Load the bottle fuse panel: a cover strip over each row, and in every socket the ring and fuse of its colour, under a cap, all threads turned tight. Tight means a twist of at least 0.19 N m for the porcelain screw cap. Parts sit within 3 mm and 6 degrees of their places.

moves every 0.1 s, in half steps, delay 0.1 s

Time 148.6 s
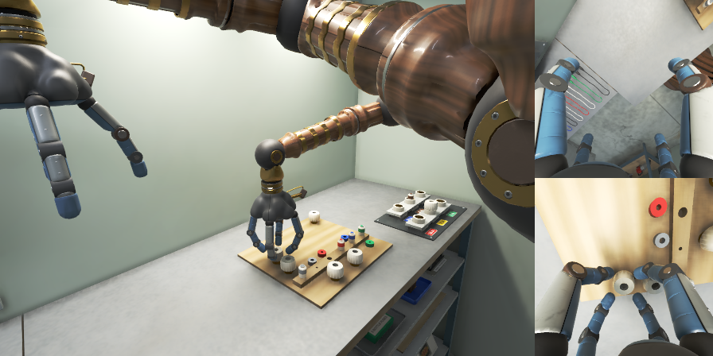C517 R500611432501600500480500402056t500462679i537500679m500538679r462500679e594516467 L425526343500600500575500566195t500610679i610500679m500390679r390500679e519469386

R500508498
R500504498
R502500498
hold
Rt500502500i497500500m500498500r503500500
Rt500508500i491500500m500492500r509500500
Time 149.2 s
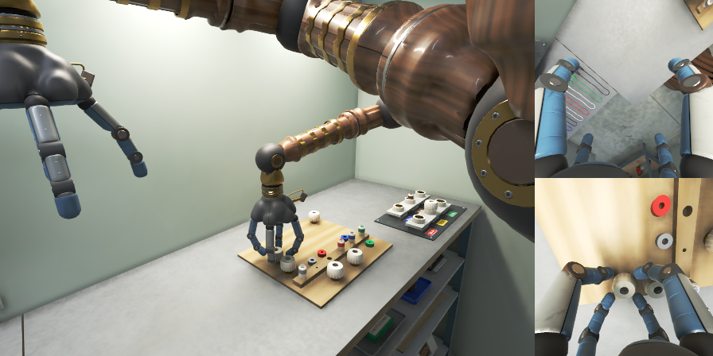C517 R500612432501600500480500402056t500462679i537500679m500538679r462500679e594517467 L425526343500600500575500566195t500610679i610500679m500390679r390500679e519469386

Rt500512500i489500500m500488500r512500500
Rt500502499i496500498m500496499r504500498
Rt500506497i490500495m500490496r510500495
Rt500509495i485500492m500485492r515501492
Rt500511495i483500492m500483492r517501492
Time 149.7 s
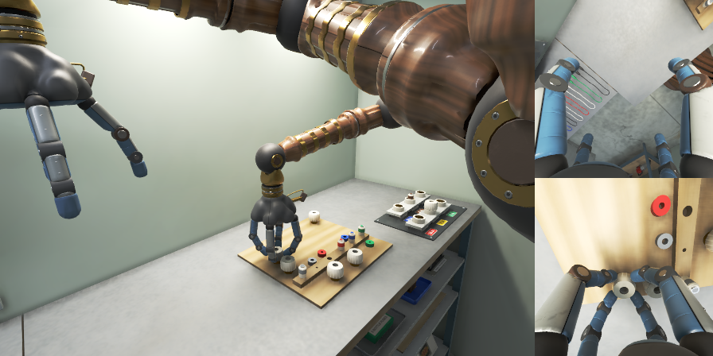C517 R500612432501600500480500402038t500471677i529500678m500529678r471499678e594517467 L425526343500600500575500566195t500610679i610500679m500390679r390500679e519469386

hold
Rt500509496
Ri484500493
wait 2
R500490498e498492500
R502478498e502482502
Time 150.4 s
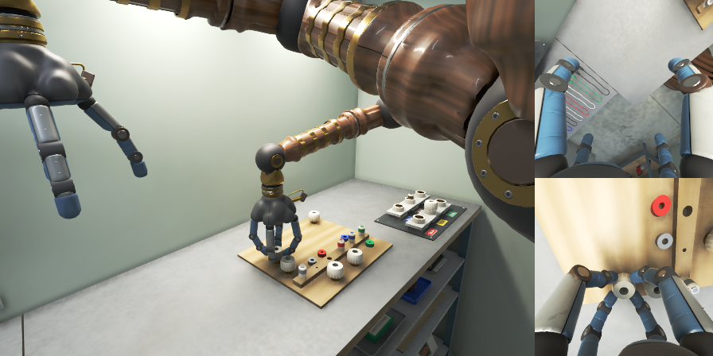C517 R500612432501600500480500402037t500472677i528500678m500528677r472499677e594516467 L425526343500600500575500566195t500610679i610500679m500390679r390500679e519469386

R509462504
R520448512500498500500
R540442524500494500500
R560446536500492500500e563466524
R580456550500488500500e585470526
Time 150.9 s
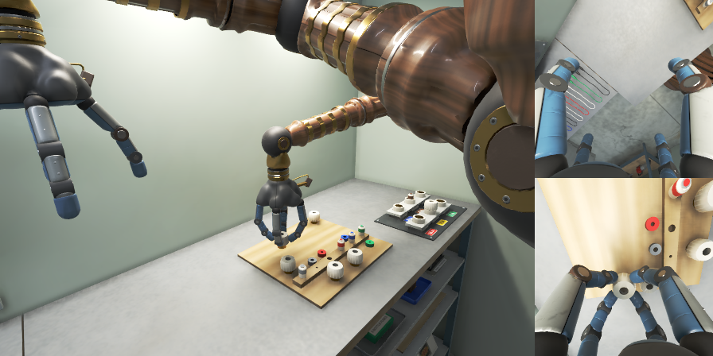C517 R508599437500600500483500401037t500472677i528500678m500528677r472499677e604508471 L425526343500600500575500566195t500610679i610500679m500390679r390500679e519469386

R595470559500486500500e599476525
R604484565498486500500e610488523
R608494565498486498500e613494516
R608498565500486498500e610494509
R608500565500486498500e610496501
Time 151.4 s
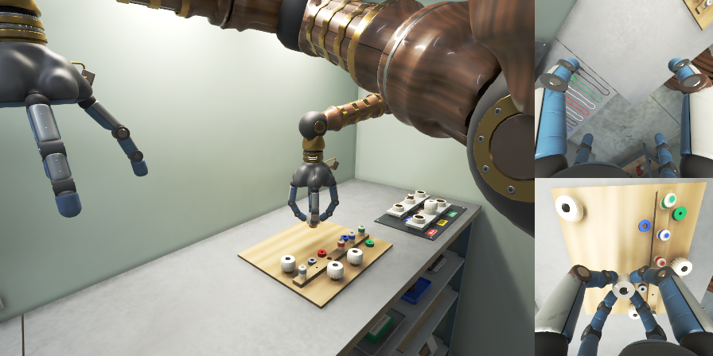C517 R536595454500600500497500400037t500472677i528500678m500528677r472499677e636503476 L425526343500600500575500566195t500610679i610500679m500390679r390500679e519469386

R605494567500486498500e607488496
R606500565500486498500m501485493e606496490
R606496565500486500500e603488483
R606500563500486498500e602498479
R605494567500486498500e592496475
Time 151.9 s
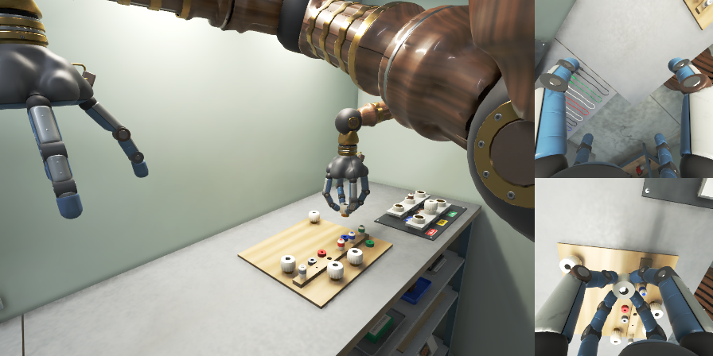C517 R566595473500600500511500401037t500472677i528500678m500528677r472499677e668500472 L425526343500600500575500566195t500610679i610500679m500390679r390500679e519469386

R606498565500486498500e589490470
R606498565500486500500e584494467
R604496565500486500500e578498466
R606498565502486498500e568496466
R606500565502486498500e566498464
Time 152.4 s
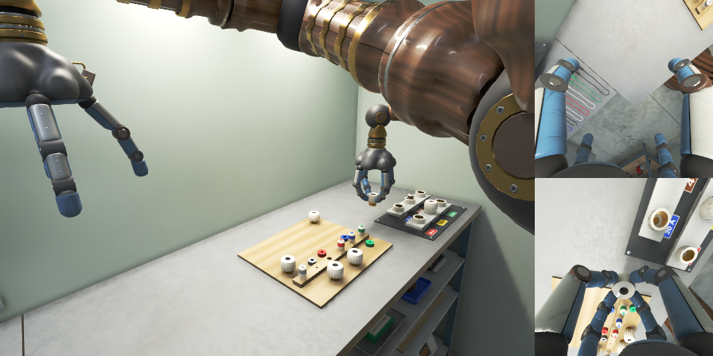C517 R596595492500600499525499403037t500472677i528500678m500528677r472499677e693498462 L426526343500600500575500566195t500610679i610500679m500390679r390500679e518469386

R605496567500486500500e555500466
R604496565500486500500e553500465
R602498562502486498500e544504470
R597496559502486498500e535504474
R584498551500486498500e524506482
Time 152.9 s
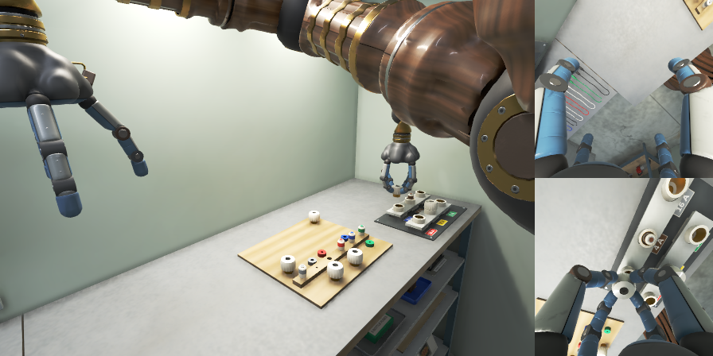C517 R625595510500600499538500407037t500472677i528500678m500528677r472499677e708499451 L426526343500600500575500566195t500610679i610500679m500390679r390500679e518469386

R571496542500488498500e514504489
R555496533502490498500e512502490
R540498524502492500500i483500492e505504497
R526498513
R515500505502498498500
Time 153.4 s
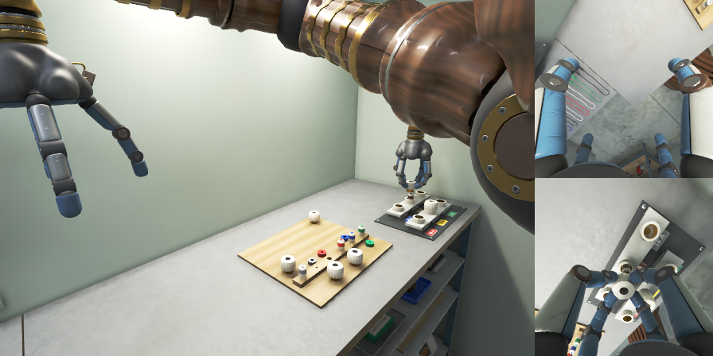C517 R639595519500600499546499411037t500472677i528500678m500528677r472499677e712499448 L425526343500600500575500566195t500610679i610500679m500390679r390500679e518469386

R506500501
hold
hold
hold
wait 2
R497496495
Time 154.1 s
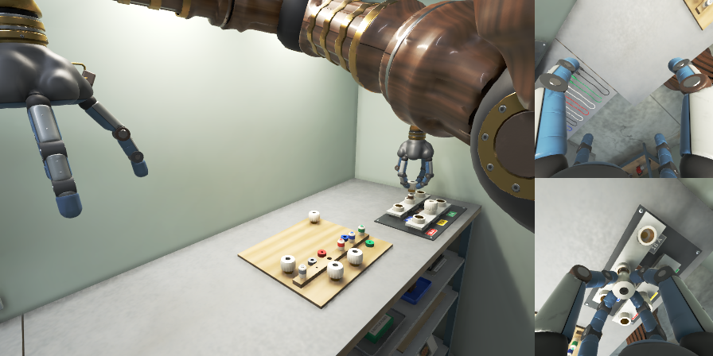C517 R640595519501600500546500411037t500472677i528500678m500528677r472499677e712499448 L425526343500600500575500566195t500610679i610500679m500390679r390500679e518469386

hold
hold
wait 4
R500502498
R500510498
R500516498
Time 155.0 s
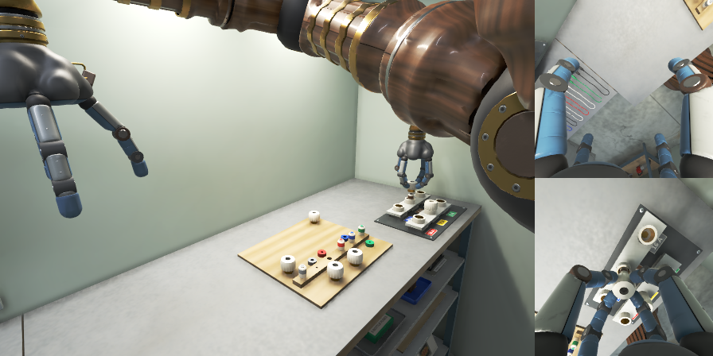C517 R639596519501600500546500411037t500472677i528500678m500528677r472499677e712500448 L425526343500600500575500566195t500610679i610500679m500390679r390500679e518469386

R500516498
R500512498
R501506496
R501502496
hold
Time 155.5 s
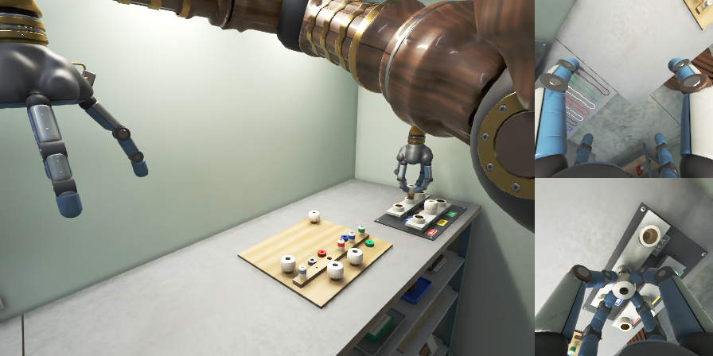C517 R639600519501600500546500411037t500472677i528500678m500528677r472499677e712502448 L425526343500600500575500566195t500610679i610500679m500390679r390500679e518469386

hold
Rm501486494r516502493
R498500498
R498512498
R500524498500506500500
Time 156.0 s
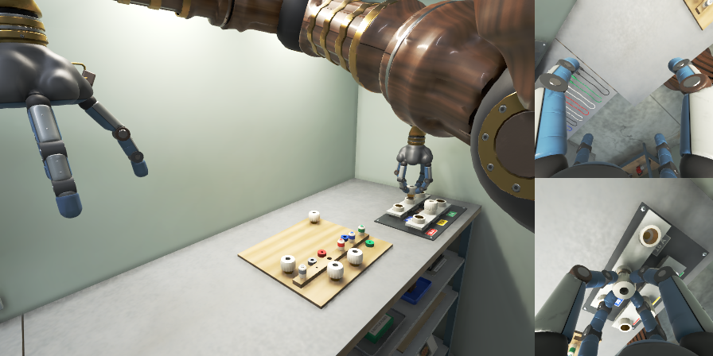C517 R639601519501600500546500411037t500472677i528500678m500529678r472500678e712503449 L425526343500600500575500566195t500610679i610500679m500390679r390500679e518469386

R501518496500540500500e490510508
R501504496500574500500e493504507
R500500498500590500500e498504502
R500500498502594500500i482502491
R501500496502594500500e498504502
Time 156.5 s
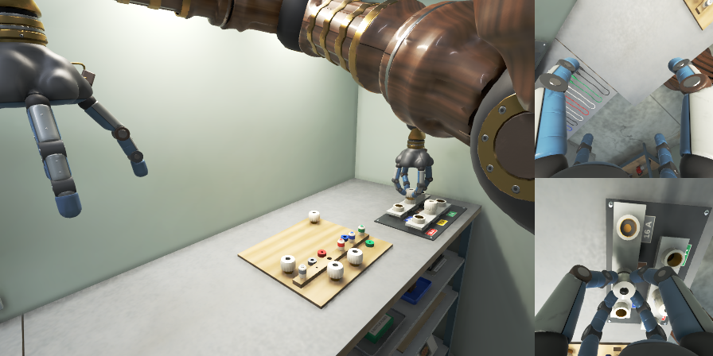C517 R639604519500600500483500401037t500472677i528500678m500528678r472500678e711505449 L425526343500600500575500566195t500610679i610500679m500390679r390500679e518469386

R500500498500594500500
R500500498500594500500e493504507
R500500498500594500500e493502507
R501500496500594500500
R501500496500594500500e493502505 Le500504500
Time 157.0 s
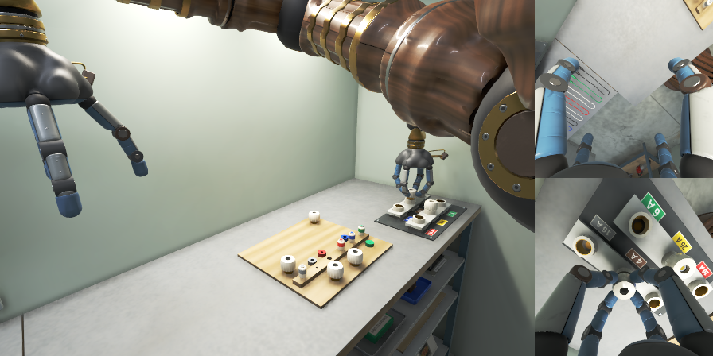C517 R639604519500600500412500452037t500472677i528500678m500529678r472500678e711505449 L425526343500600500575500566195t500610679i610500679m500390679r390500679e518469386

R500500498500594500500
R500500498500594498500e490502508
R500500498500592498500
R500500498502592500500e493502507
R500500498502594500500
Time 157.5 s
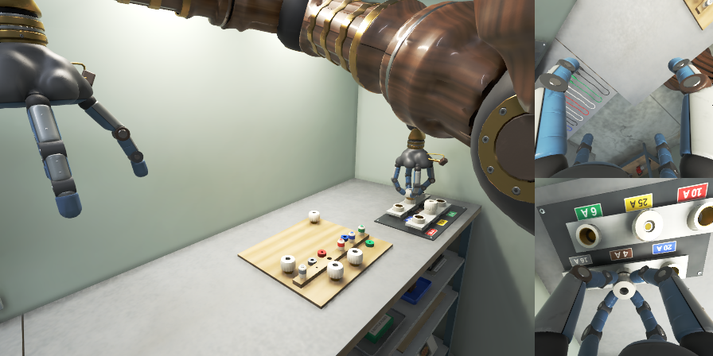C517 R639604519500600500408500538037t500472677i528500678m500529678r472500678e711504449 L425526343500600500575500566195t500610679i610500679m500390679r390500679e518468386

R500500498500594500500e493502505 Le500502500
R500500498500594500500m499485493r516500492
R500500498500592500500e493504507
R500500498500592500500 Le500508502
R500500498500594500500e495500503
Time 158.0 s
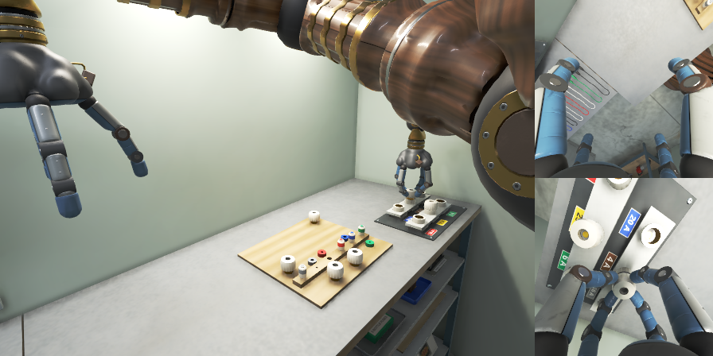C517 R639604519500600500472500596036t500472677i528500678m500528678r472500678e711504449 L425526343500600500575500566195t500610679i610500679m500390679r390500679e518468386

R500500498500594500500
R500500498500594498500e493504507
R500500498502594500500e495502505
R500500498502592500500
R502500498500592500500e493504507
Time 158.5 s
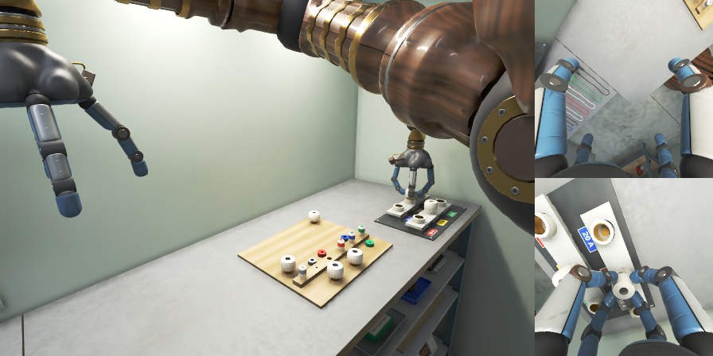C517 R639604519500600500558500582036t500472677i528500677m499528678r472499678e711504449 L425526343500600500575500566195t500610679i610500679m500390679r390500679e518469386

R502500498500594500500
R500500498502594500500e495498503
R500500498502594500500t500505498i491501496m501493497r508501496
R500500498500592500500t500499500i500500501m501500500r501500500
R502502498500580500500i501500500m500501500r499500500e493500507
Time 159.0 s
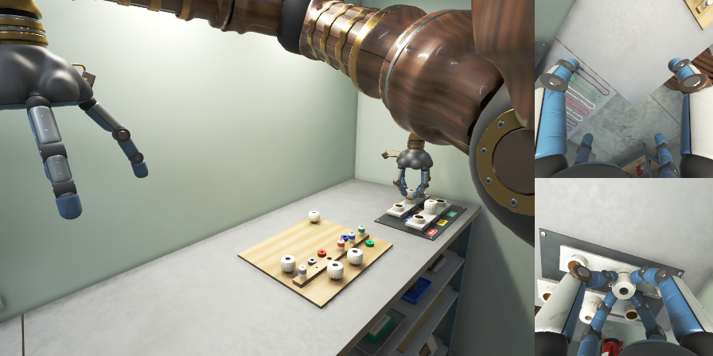C517 R639604519500600500600500506038t500471678i528500678m499529678r471500678e711504449 L425526343500600500575500566195t500610679i610500679m500390679r390500679e518470386

R503502496500514500500t500498500i502500500m500501500r499500500
R501500496500442500500t500498500m500502500r498500500
R500498498500412500500t500498500i503500500m500503500r498500500e493506507
R500496498500406500500t500497500i503500500m500503500r497500500
R499496496500406500500t500498500e493502507
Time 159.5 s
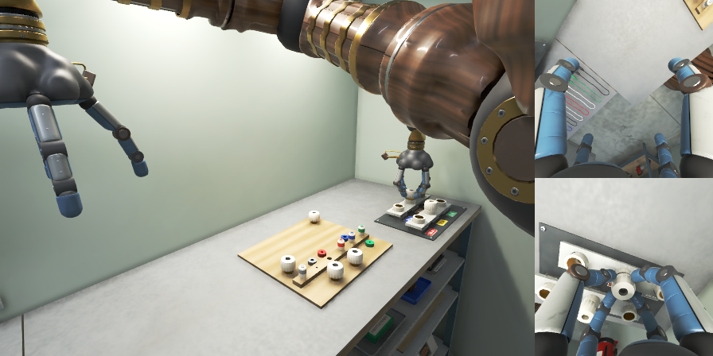C517 R640605519500600500589500546045t500468678i532500678m499532678r468499678e711504449 L425526343500600500575500566195t500610679i610500679m500390679r390500679e518469386

R499498496500406500500i503500500m500502500r498500500
R500496498500408500500t500498500m500503500r498500500e495500503
R500498498500408500500t500498501i503500501m500503501r498501501
R498496498500406500500r498501501e493504507
R500496498500406500500t500499501
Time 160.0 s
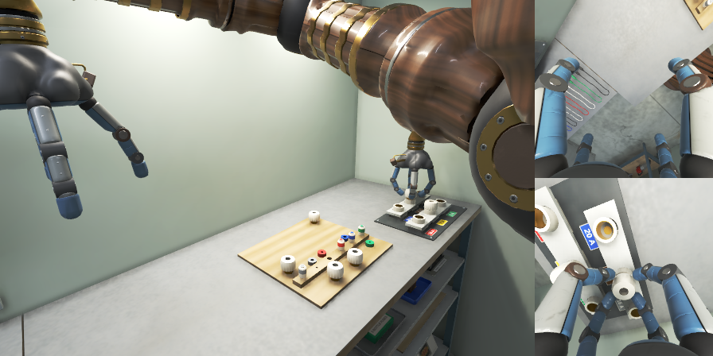C517 R639605519500600500519500598051t500464679i535500679m499536679r465500679e711504449 L425526343500600500575500566195t500610679i610500679m500390679r390500679e518469386

R501498496500408500500r499500500e495504505 Le500500500
R501500496500408500500
R498496498500408500500e495500503
R498496498500408500500
R500496498500406500500e493502507
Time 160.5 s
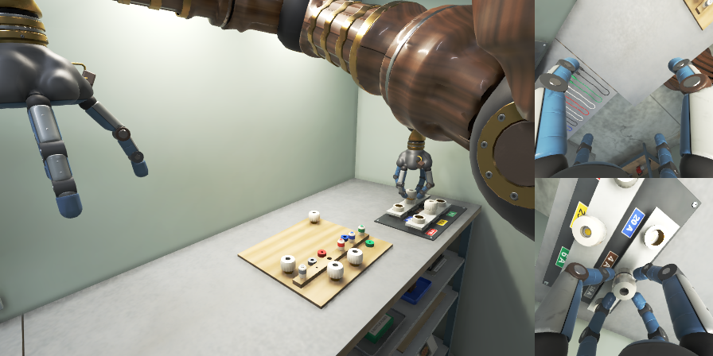C517 R639605519500600500436500577052t500464679i536500679m499536679r464500679e711505449 L425526343500600500575500566195t500610679i610500679m500390679r390500679e518469386

R500496498500406500500
R500498498500408500500e493504507
R501500496500408500500
R498498498500408500500e495502505 Le502502500
R499498496500408500500 Le500512502
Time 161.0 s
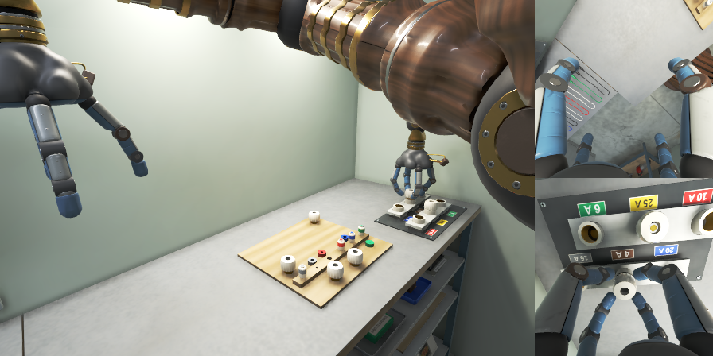C517 R639605519500600500400500498052t500464679i536500679m499536679r464500679e711505449 L425526343500600500575500566195t500610679i610500679m500390679r390500679e518468386

R500496498500406500500
R500496498500406500500e498504502
R500498498500408500500
R499496496500408500500e493502507
R499496496500408500500t500503500i497500500m501497500r503500500
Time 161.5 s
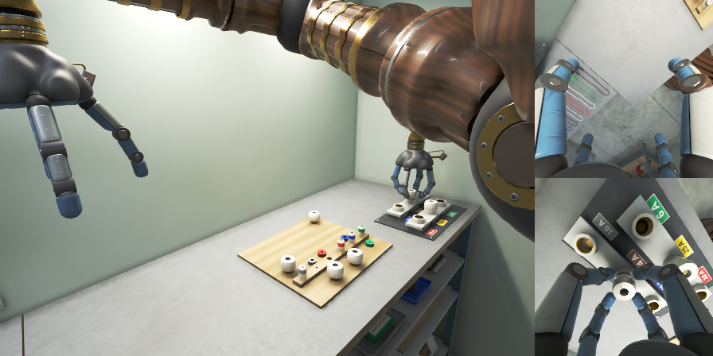C517 R639605519500600499439500420052t500464679i536500679m499536679r464500679e711505449 L425526343500600500575500566195t500610679i610500679m500390679r390500679e518469386

R500498498502406500500t500505500i492500500m501492500r508500500e495502503 Le502502500
R500500498500406500500t500505500i495500500m500495500r510500500
R500496498500430500500t500505500i495500500m500495500r505500500e493502507
R500496498500468500500t500505500i495500500m500495500r500500499
R501498496t500502499i496500499m500496499r504500498
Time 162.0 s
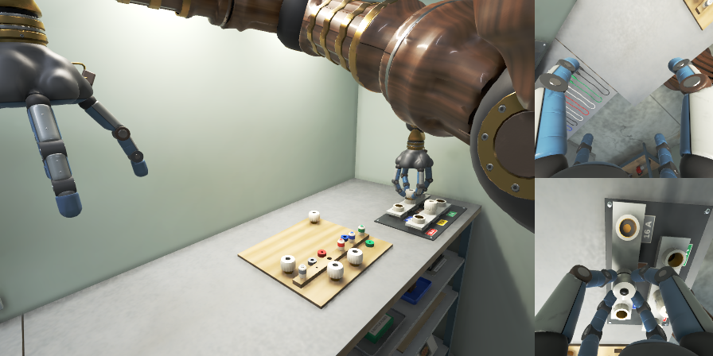C517 R639605519501600500503500400039t500471679i529501679m500530680r470500679e711504449 L425526343500600500575500566195t500610679i610500679m500390679r390500679e518468386

Rt500504497i492499496m500491496r510500496
Rt500507495i488500493m500487493r515500493
R500498498502522500500i489500494m500489494r514501494
R500498498502558500500t500507497r513501495
R500496498500584500500m500489494r513500494e495504505
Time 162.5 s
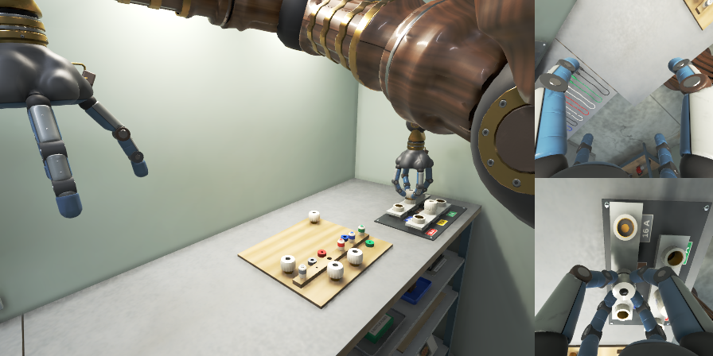C517 R639605519500600500483500401037t500472678i528500678m500528678r472500678e711505449 L425526343500600500575500566195t500610679i610500679m500390679r390500679e518468386

R500496498500594500500t500508497i487501494m499487494r515500494
R500498498500594500500t500510496i485501493m499485493r517499493e495502505
R500496498500594500500t500510495i484501492m499484492r517499492
R500496498500594498500e495502505
R501498496500592498500
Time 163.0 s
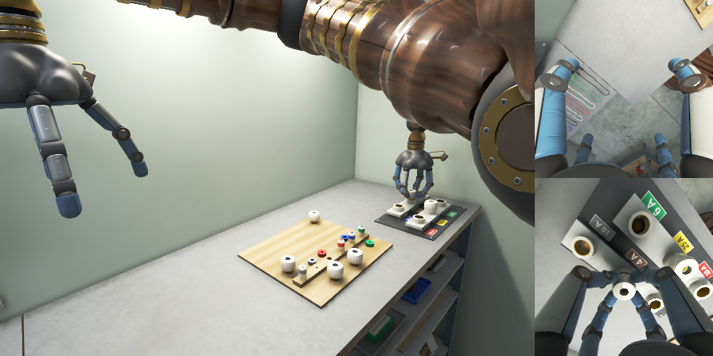C517 R639605519500600500412500452036t500473678i528500678m500529678r472500679e711506449 L425526343500600500575500566195t500610679i610500679m500390679r390500679e518468386

R500496498500592500500e495500505
R500496498500594500500
R500498498500594500500e495502505
R500496498502592500500
R500496498500592498500
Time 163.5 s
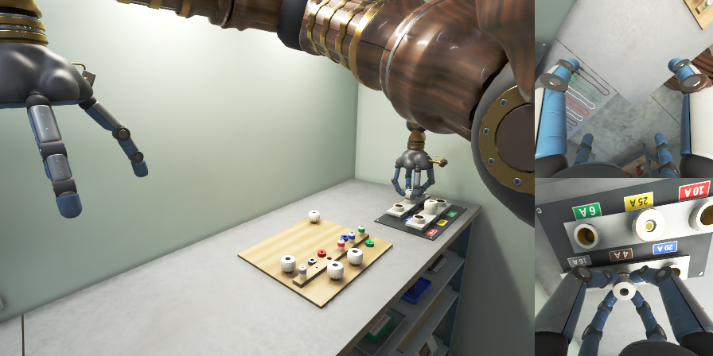C517 R639605519500600500408500538036t500472678i528500678m501528678r472500678e712506449 L425526343500600500575500566195t500610679i610500679m500390679r390500679e518468386

R500498498500594500500e493504507
R500498498500594500500
R500496498500594500500e495502505
R500496498502594500500
R500498498502592500500i483502492m498485493r517498492
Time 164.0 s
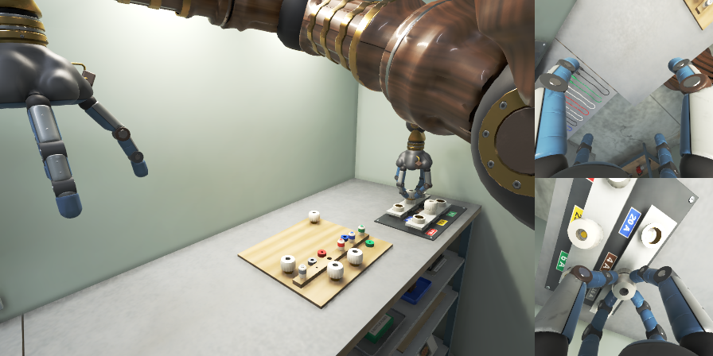C517 R639605519500600500473500596036t500472678i528499678m501528678r472500678e711506449 L425526343500600500575500566195t500610679i610500679m500390679r390500679e518468386

R500498498500592500500e493504507
R500496498500594500500
R500498498500594500500e498502502
R500498498502592500500
R500498498502592498500e498504502
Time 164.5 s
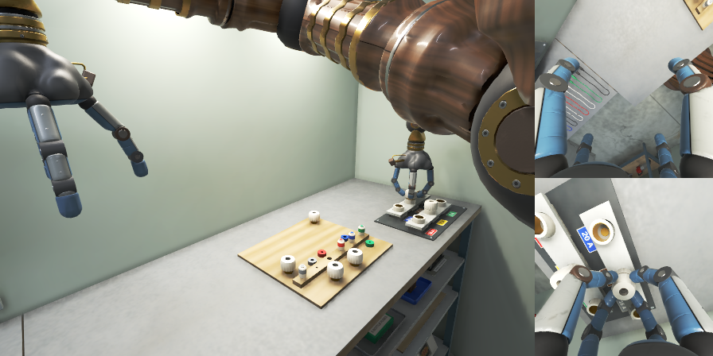C517 R639606519500600500558500582036t500472678i528500678m500528678r472499679e712507449 L425526343500600500575500566195t500610679i610500679m500390679r390500679e518468386

R500498498500594500500
R500498498500594500500e498504502
R500498498502594500500t500505498i492501497m499493497r509499496
R500498498502592498500t500501500i500500501m501500500r501500500e498502502
R501498496500580500500t500499500i501500500m500501500r499500500
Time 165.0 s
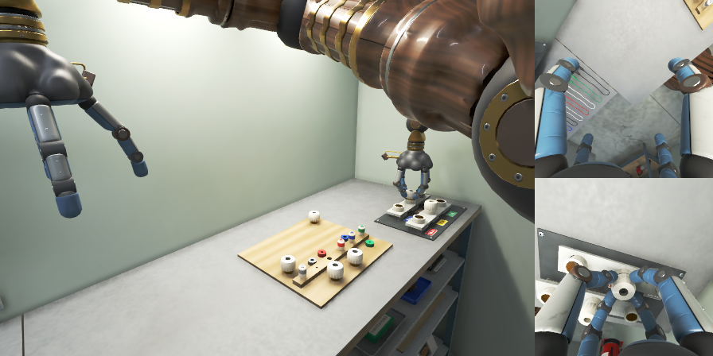C517 R639606519500600500600500506038t500471678i528500679m500529678r471499679e712508449 L425526343500600500575500566195t500610679i610500679m500390679r390500679e518468386

R501498496500514500500t500498500i502500500m500501500r499500500
R500498498500444500500t500498499i502500499m500502499r498500499e493498507
R500498498500412500500t500498499i503500499m500503499r498500499
R499498496500406500500t500495500i505500500m500505500r494501499e493498507
R499496496500406500500t500495501m500505501r494501500
